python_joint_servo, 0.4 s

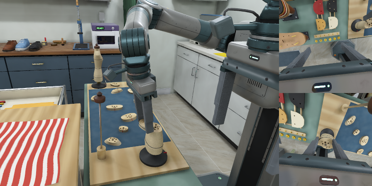R joints 106 2 -107 79 118 -81 65, 574 83 176, -17 -2 -99, 10 -99 1, 57. L joints 108 64 -84 120 -71 105 -121, 474 352 298, 0 0 -100, 0 -100 0, 128. Torso joints 672. Base. Camera 741 579 509, -25 -88 -40, -96 26 3
right.servo_j([1.850, 0.031, -1.869, 1.382, 2.058, -1.421, 1.143])
right.gripper.move(0.057)
left.servo_j([1.893, 1.113, -1.463, 2.088, -1.244, 1.839, -2.113])
left.gripper.move(0.128)
torso.move(0.672)
base.move(0.000, 0.000, 0.000)

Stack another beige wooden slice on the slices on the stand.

right.servo_j([1.890, 0.125, -1.914, 1.603, 2.068, -1.268, 1.590])
right.gripper.move(0.053)
left.servo_j([1.892, 1.114, -1.464, 2.087, -1.246, 1.839, -2.115])
